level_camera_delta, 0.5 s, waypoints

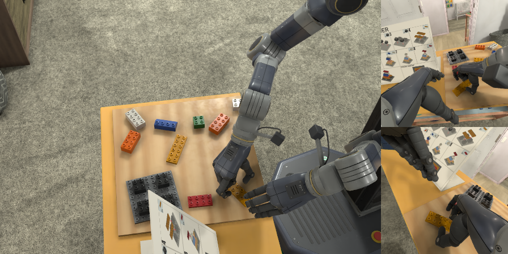R 121 1077 574, 21 95 -25, -77 0 -64, 27, tips 16 18 106, 16 77 107, 6 44 74, -10 40 66, -22 39 60. L 189 984 523, -16 91 39, 92 0 38, 96, tips 15 12 123, 21 -106 124, 4 -106 125, -13 -107 122, -28 -104 102. Base. Camera 1103, 0 81 59, 100 0 0

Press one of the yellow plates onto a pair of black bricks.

R500524500500499500501t500500500i500500500m499500500r500500500l500500500 L500500500 B500500500
